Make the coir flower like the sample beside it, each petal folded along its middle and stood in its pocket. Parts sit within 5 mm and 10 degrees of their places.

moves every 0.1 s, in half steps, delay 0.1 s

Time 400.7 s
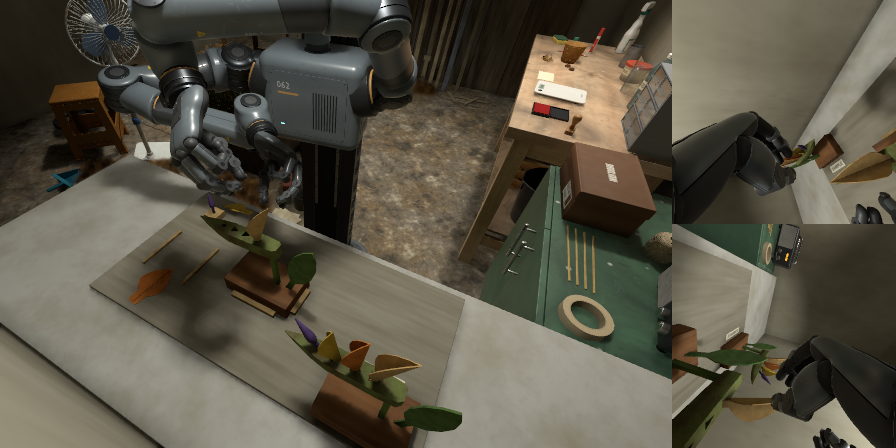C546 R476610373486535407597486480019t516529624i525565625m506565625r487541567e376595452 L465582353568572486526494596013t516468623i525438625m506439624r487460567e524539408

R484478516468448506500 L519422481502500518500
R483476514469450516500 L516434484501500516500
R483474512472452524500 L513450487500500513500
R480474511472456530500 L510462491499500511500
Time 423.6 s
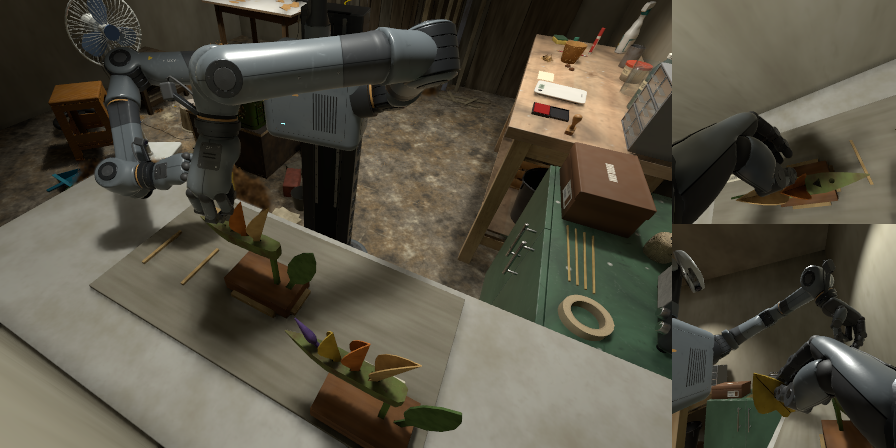C546 R438621407586537536551434444000t517540623i524552624m506553623r487542556e366595481 L454603362504597525513474596014t517469623i525438625m506438624r487460567e544550396

R494484456539538483500 L536458572465470476500
R495488451539538483500 L545482580461472490500
R495492447539540483500 L533516569459472505500
R495494445539538483500e499486517 L511546555457474516500
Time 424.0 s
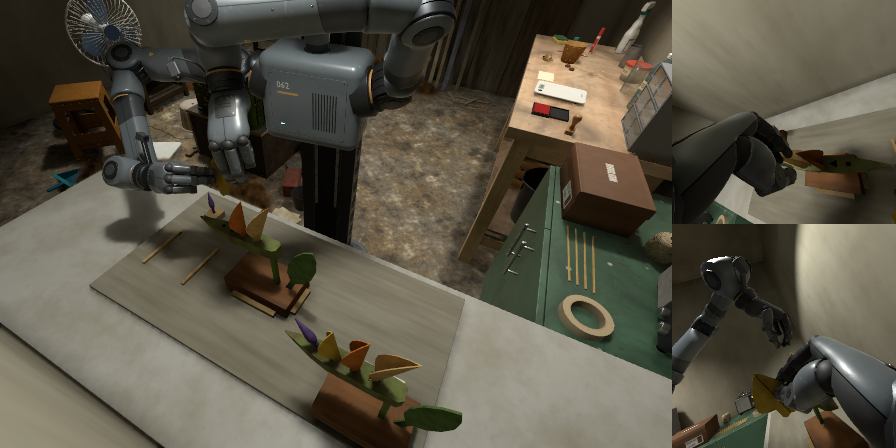C546 R437617396597517517523451416000t517540623i524552624m506553623r487542556e366593486 L462596376514599500488502599014t517469623i525438625m506438624r487460567e541536408

R492498444536536482500i499488495m500493497r500501500e501490508 L490560541454474519500e454478532
R490502444534534483500 L476560529454476519500e420484532
R492506450531528486500 L468558523454478519500
R497508457524522490500 L466558519455480517500
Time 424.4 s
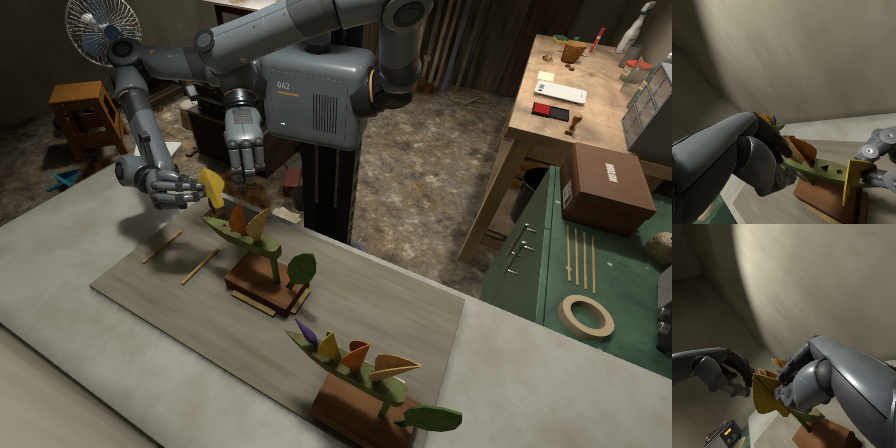C546 R435616383600501493494475403000t517540623i524552624m506553624r486543556e366592488 L459608383502594467467532589014t517469623i525438625m506438624r487460567e532531415

R504512467517516493500 L472556511463482514500
R512516477509510495500 L476552504472486511500
R519510481504504499500 L480542492483492506500
R528502483 L486528483
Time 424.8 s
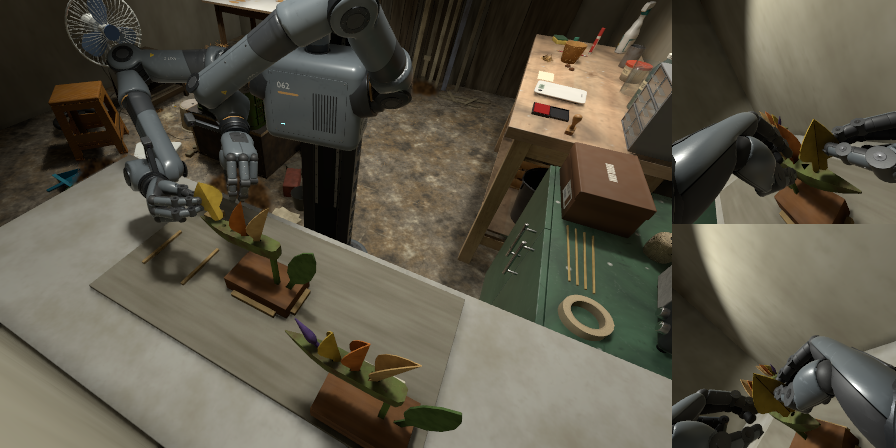C546 R436619376599497483483486402000t517540623i524552624m506553624r486543556e366594486 L453620384499583444454550574014t517469623i525438625m506438624r487460567e510536419

R532498483 L496516487
R533496485
R525496488
R517498493
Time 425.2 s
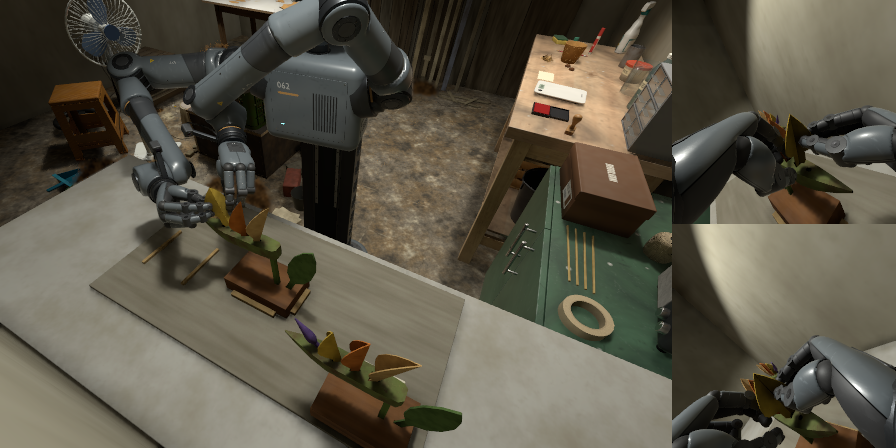C546 R442618372599498484483486402000t517540623i524552624m506553624r486543556e366598482 L452623381499582443453550573014t517469623i525438625m506438624r487460567e506540419

R509500495
hold
hold
hold
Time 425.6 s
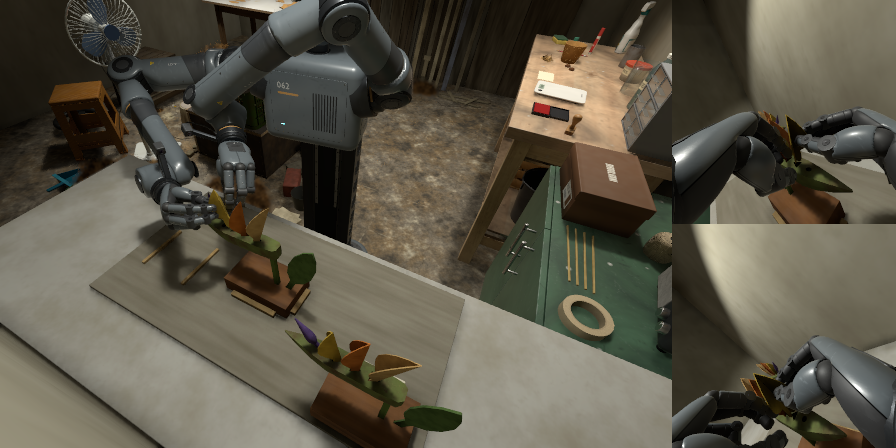C546 R444618371599498483483486402000t517540623i524552624m506553624r486543556e367599480 L452623382499582443454550573014t517469623i525438625m506438624r487460567e506540419

hold
hold
R504500499501502502500 L498500501
R508502499499504504500
R508506499 L497500499
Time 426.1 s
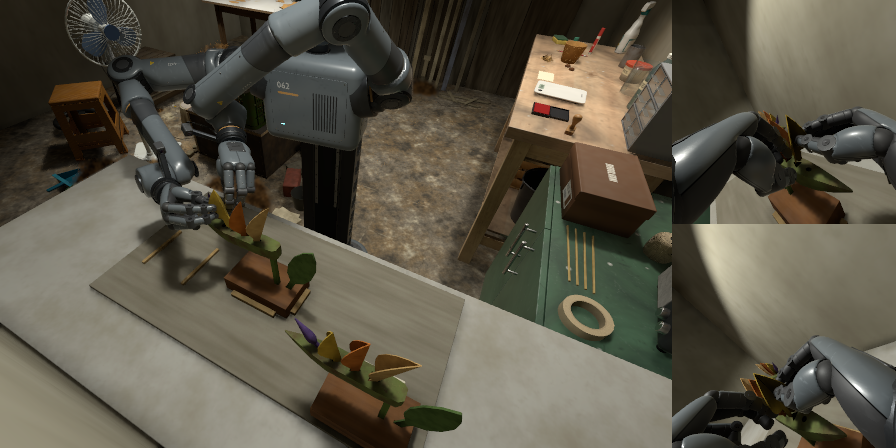C546 R444618371598498483483486402000t517540623i524552624m506553624r486543556e366600481 L451623382499582443454550573014t517469623i525438625m506438624r487460567e506540419

R506508498
R504510499
R504512499
R506510498
